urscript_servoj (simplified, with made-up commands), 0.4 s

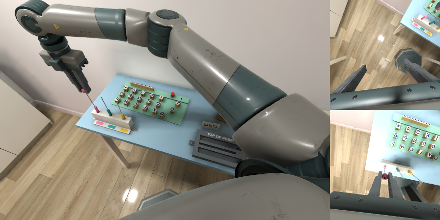R joints 93 -6 -85 67 -90 96 -74, 629 147 228, 0 0 -100, -54 -84 0, 20. L joints 118 76 -85 117 -68 115 -134, 424 458 389, 0 0 -100, 0 -100 0, 128. Torso joints 824. Base. Camera 126 -22 633, 56 -21 -80, -35 -94 0
right: servoj([1.6198, -0.0977, -1.4774, 1.1662, -1.5631, 1.6714, -1.2995])
right: rq_move(215)
left: servoj([2.0581, 1.3287, -1.4828, 2.0342, -1.1923, 2.0089, -2.3449])
left: rq_move(0)
set_torso([0.824])
set_base([0.000, 0.000, 0.0000])

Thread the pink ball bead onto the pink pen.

right: servoj([1.6044, -0.0966, -1.4877, 1.1701, -1.5742, 1.6564, -1.2985])
right: rq_move(225)
set_base([0.000, 0.000, 0.0003])
